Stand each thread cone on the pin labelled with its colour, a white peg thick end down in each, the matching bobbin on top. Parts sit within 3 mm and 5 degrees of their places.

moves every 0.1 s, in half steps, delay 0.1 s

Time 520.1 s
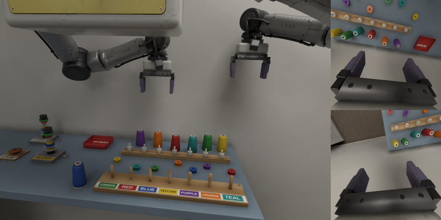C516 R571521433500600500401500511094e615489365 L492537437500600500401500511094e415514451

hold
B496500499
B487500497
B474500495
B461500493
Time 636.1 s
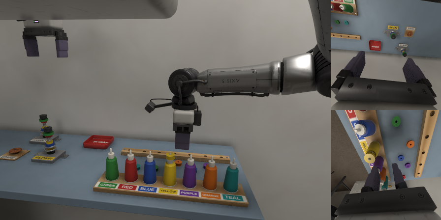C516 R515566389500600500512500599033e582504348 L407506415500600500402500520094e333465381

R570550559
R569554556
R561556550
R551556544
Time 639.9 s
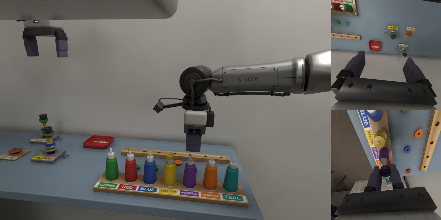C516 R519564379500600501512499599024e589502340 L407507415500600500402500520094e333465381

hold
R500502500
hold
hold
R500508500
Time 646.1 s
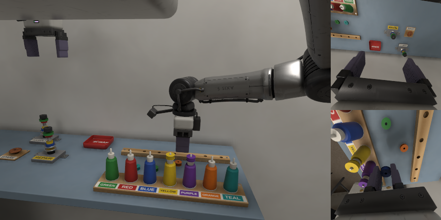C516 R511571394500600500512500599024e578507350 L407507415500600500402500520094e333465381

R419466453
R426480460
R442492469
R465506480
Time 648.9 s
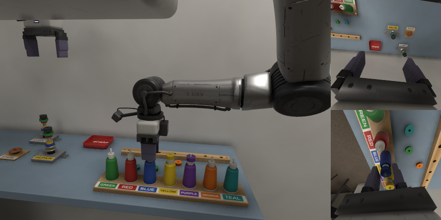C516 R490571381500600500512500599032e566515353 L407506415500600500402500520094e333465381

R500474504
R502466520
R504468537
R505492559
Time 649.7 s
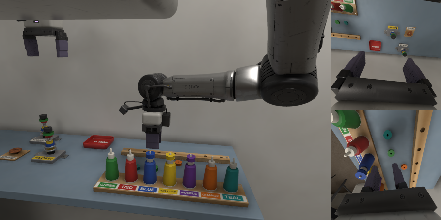C516 R492573398500600500512500599035e563512359 L407506415500600500402500520094e333465381

R502572517
R501556505
R502536501
R500516500
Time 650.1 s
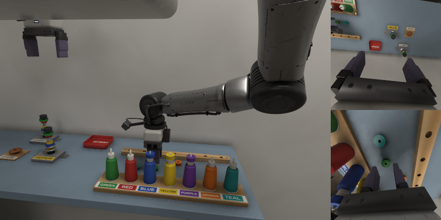C516 R492586402500600500512500599035e557516359 L407507415500600500402500520094e333465381

R500504500
hold
hold
R500514500502498501500
R500528500
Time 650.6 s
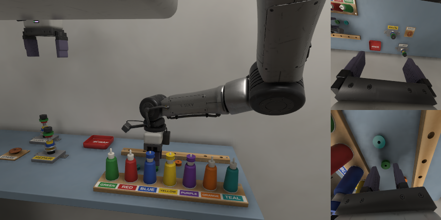C516 R492587402500600500512500599035e556517358 L407506415500600500402500520094e333465381

R501532498
R500528500500500500484
R500518500
R500510500
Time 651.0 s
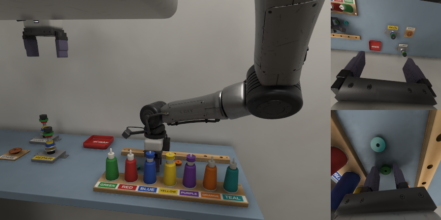C516 R492594402500600500511500599035e555518357 L407507415500600500402500520094e333465381

hold
hold
hold
hold
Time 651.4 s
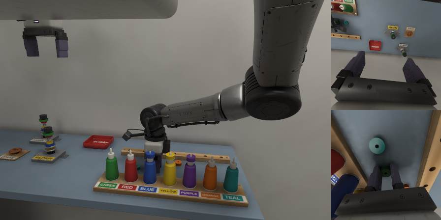C516 R492595402500600500511500599024e554519357 L407506415500600500402500520094e333465381

R500500500500500500494
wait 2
R498486499
R497468498
R491444495
R483426490
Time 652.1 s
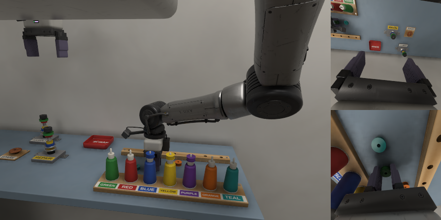C516 R492592402500600501511499599024e555518358 L407507415500600500402500520094e333465381

R466418483
R451422474
R437430466
R429440459
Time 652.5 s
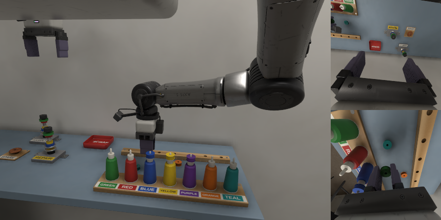C516 R485575398500600501511499599024e556514361 L407507415500600500402500520094e333465381

R423452458
R425464459
R433478464
R448492470
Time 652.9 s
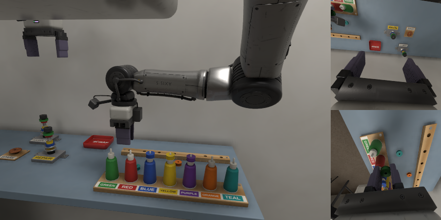C516 R469564389500600501511499599024e547515365 L407506415500600500402500520094e333465381

R469506482
R488514493
R497512498
R498506499
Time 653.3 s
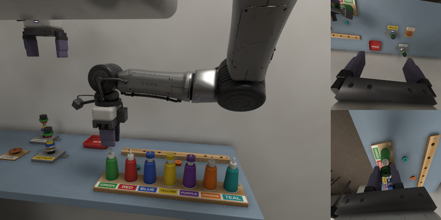C516 R461564385500600500511500599024e541517365 L407506415500600500402500520094e333465381

R500502500
hold
hold
hold
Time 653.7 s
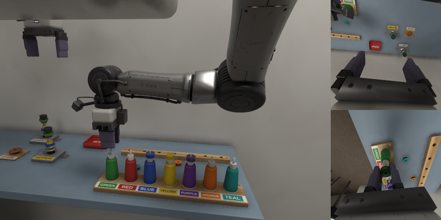C516 R461565385500600500511500599024e541517365 L407506415500600500402500520094e333465381

R500506500
R502514501
R500516500
R500516500
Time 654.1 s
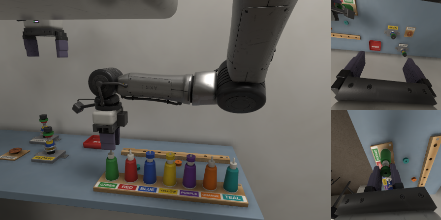C516 R461567385500600500511500599024e541518364 L407507415500600500402500520094e333465381

R500518500
R500518500
R500514500
R500510500
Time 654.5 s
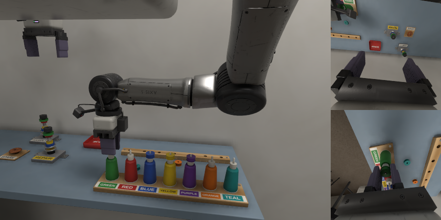C516 R461571385500600500511500599024e540519363 L407507415500600500402500520094e333465381

hold
hold
R500500500500500500510
R500500500500500500509
hold
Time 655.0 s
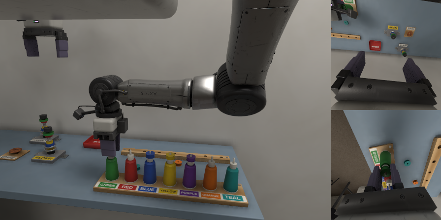C516 R461571385500600500511500599024e540519363 L407507415500600500402500520094e333465381

hold
R500498500
R500484500
R503470502
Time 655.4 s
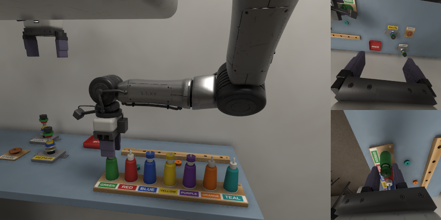C516 R461571385500600500511500599033e540519363 L407507415500600500402500520094e333465381

R511460513
R522462526
R537488544
R548524556500502500503
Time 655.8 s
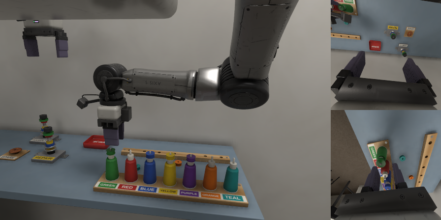C516 R465564389500600501511499599033e543516366 L407506415500600500402500520094e333465381

R550556557
R544574551
R532580540
R522574526501500498500
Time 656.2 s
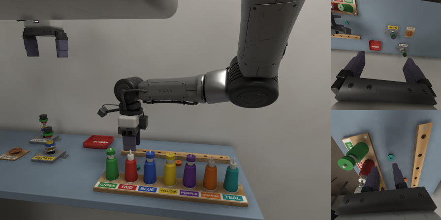C516 R475576400500600500512500599035e547515365 L407507415500600500402500520094e333465381

R511558513
R502538504500500500500
R502518501
hold
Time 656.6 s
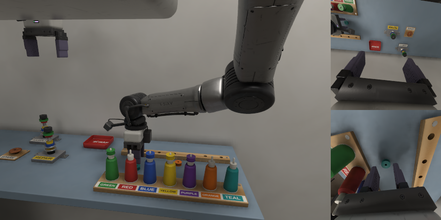C516 R477587403500600500512500599036e544517363 L407507415500600500402500520094e333465381

R500500500
hold
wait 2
R499514502
R497528501
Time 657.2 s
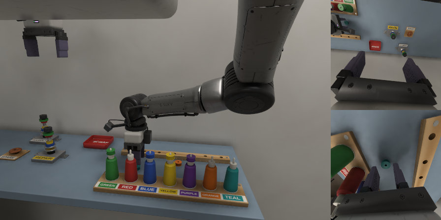C516 R477588403500600500512500599036e544518363 L407506415500600500402500520094e333465381

R498532499
R498526499500498500483
R501520498
R500510500500500500500
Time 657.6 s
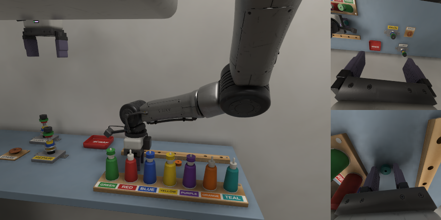C516 R477593403500600500512500599036e542519362 L407507415500600500402500520094e333465381

R500504500
hold
hold
hold
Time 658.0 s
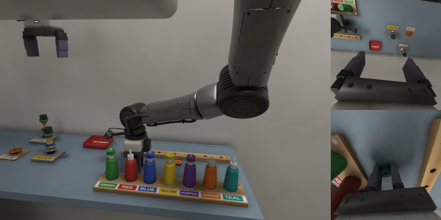C516 R477595403500600500512500599024e541520362 L407507415500600500402500520094e333465381

R500500500500500500494
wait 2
R503486499
R505468499e517496498
R520446493
R537432484
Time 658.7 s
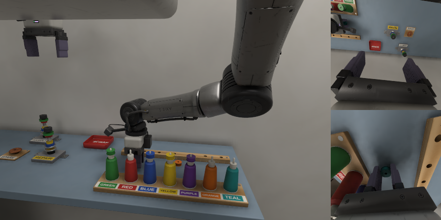C516 R478590403500600500512500599024e543519362 L407506415500600500402500520094e333465381

R559430479
R572436472
R581446468
R585454466
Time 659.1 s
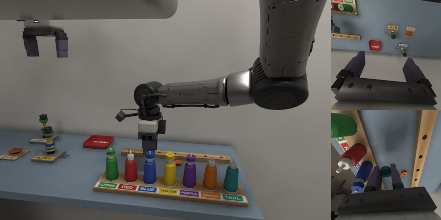C516 R490575398500600501512499599024e559514360 L407506415500600500402500520094e333465381

R589458466
R590464464
R591470463
R591474463
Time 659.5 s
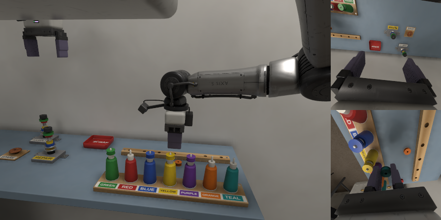C516 R507568391500600501512499599024e577507351 L407506415500600500402500520094e333465381

R593478464
R596482463
R594488462
R591492463
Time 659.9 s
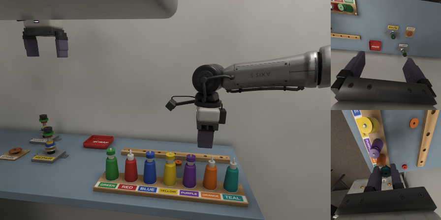C516 R530562382500600500512500599024e593498338 L407506415500600500402500520094e333465381

R578502469
R562510476
R536516486
R515518495
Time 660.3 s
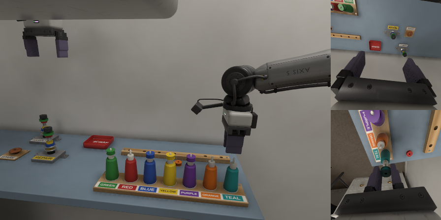C516 R546563375500600500512500599024e603490325 L407507415500600500402500520094e333465381

R503514499
R500508500
hold
hold
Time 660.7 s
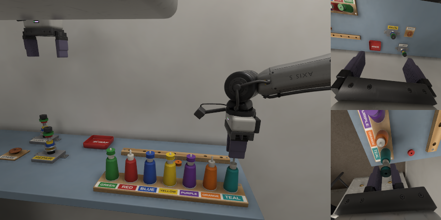C516 R547565375500600500512500599024e603491323 L407507415500600500402500520094e333465381

hold
R497504501
R497510501
R500514500
R500516500
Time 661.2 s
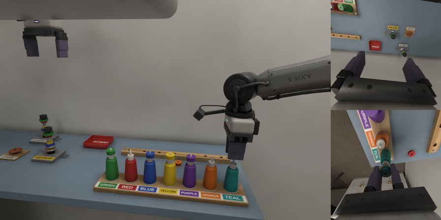C516 R546567375500600500512500599024e603491324 L407506415500600500402500520094e333465381

R500518500
R500518500
R500514500
R500508500
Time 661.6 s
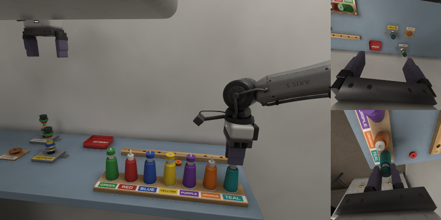C516 R546571375500600500512500599024e602493324 L407506415500600500402500520094e333465381

R500504500
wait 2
R500500500500500500510
R500500500500500500508
hold
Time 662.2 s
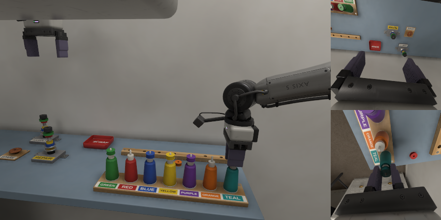C516 R546571375500600500512500599024e602494324 L407507415500600500402500520094e333465381

hold
hold
hold
R500492500
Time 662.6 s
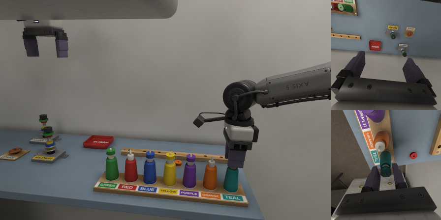C516 R546571375500600500512500599032e602494324 L407507415500600500402500520094e333465381

R499478502
R504466509
R508462523
R515480541
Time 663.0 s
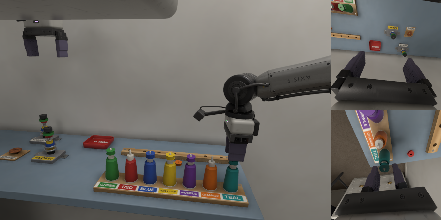C516 R547566376500600500512500599032e603492324 L407507415500600500402500520094e333465381

R522514561
R525544572499500502503
R524564574
R522572561
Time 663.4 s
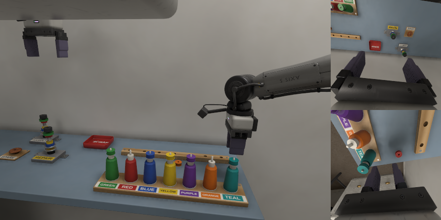C516 R552571390499600499512501599032e600493330 L407507415500600500402500520094e333465381

R519574548
R511564532e471524527
R505548515
R502528504
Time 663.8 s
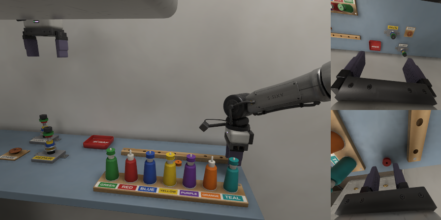C516 R555585399499600499512501599035e593500337 L407506415500600500402500520094e333465381

R501512498
hold
hold
R500514500
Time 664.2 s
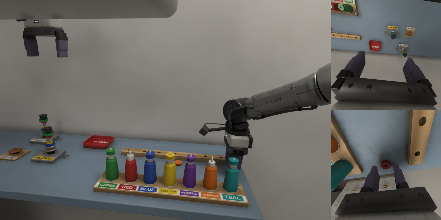C516 R555588399500600500512500599035e591501338 L407507415500600500402500520094e333465381

R500528500
R498532499501500498500
R500526500503500499484
R502518501
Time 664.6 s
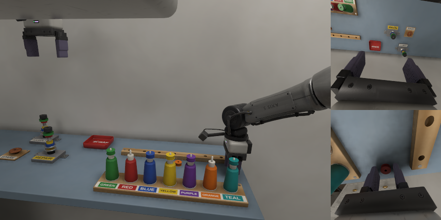C516 R555593399500600500512500599035e589503339 L407506415500600500402500520094e333465381

R500510500
hold
R500502500
hold
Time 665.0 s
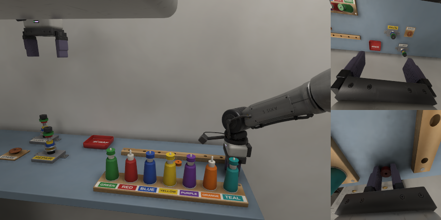C516 R555595399500600501512499599024e588505339 L407506415500600500402500520094e333464381

hold
R500500500500500500494
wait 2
R498484499
R492466498
R471448495
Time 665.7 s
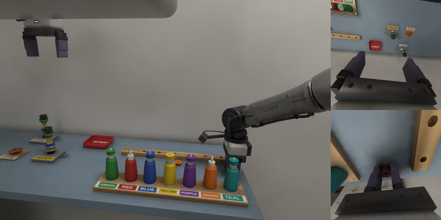C516 R555593399500600501512499599024e589504338 L407507415500600500402500520094e333465381

R446440489
R423440485
R412444484
R407452481
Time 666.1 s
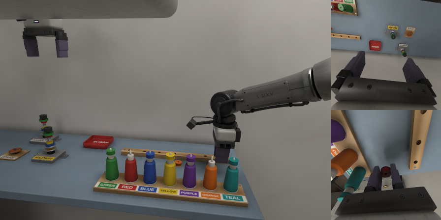C516 R542580397500600501512499599024e591501339 L407507415500600500402500520094e333465381

R404458481
R403462480
R403464480
R401466479
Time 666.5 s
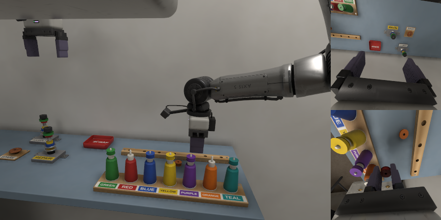C516 R521571393500600501512499599024e586503344 L407507415500600500402500520094e333465381

R398470480
R398474480
R398476480
R398480480
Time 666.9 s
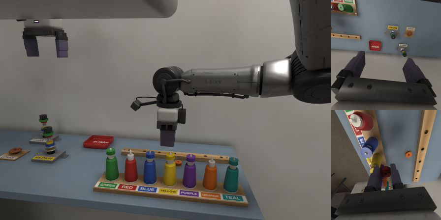C516 R499564388500600501512499599024e575508352 L407506415500600500402500520094e333465381

R400486481
R412494481
R430504485
R461514491
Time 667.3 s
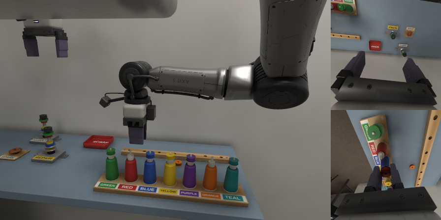C516 R479562384500600501512499599024e559514360 L407506415500600500402500520094e333465381

R483518497
R497514498
R500508500
hold
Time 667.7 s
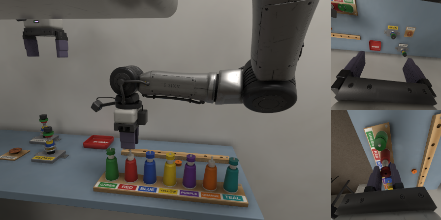C516 R475565384500600501512499599024e554516360 L407506415500600500402500520094e333465381

hold
hold
R499504497
R500510496
R500516496
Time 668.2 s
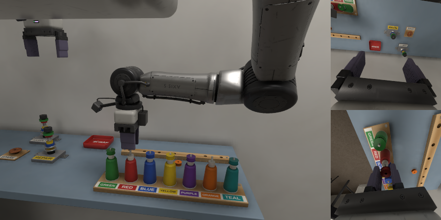C516 R475566384500600501512499599024e554516360 L407506415500600500402500520094e333464381

R501518498
R500518500
R500518500
R500514500
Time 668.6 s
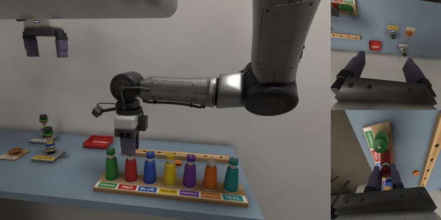C516 R475569383500600501512499599024e554517359 L407507415500600500402500520094e333465381

R500508500
hold
hold
R500500500
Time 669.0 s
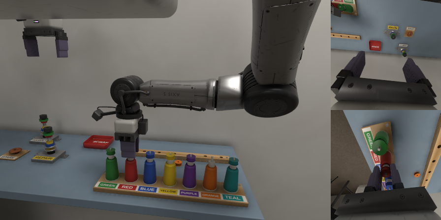C516 R475571383500600501512499599024e553518359 L407506415500600500402500520094e333464381

hold
R500500500500500500510
R500500500500500500509
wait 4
R500498500
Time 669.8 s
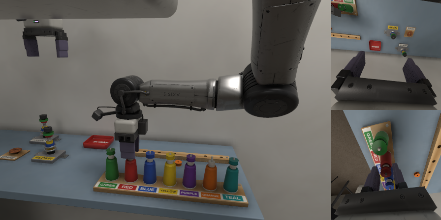C516 R475571383500600501512499599033e553518359 L407507415500600500402500520094e333465381

R502484501
R504470505
R520466517
R538472529
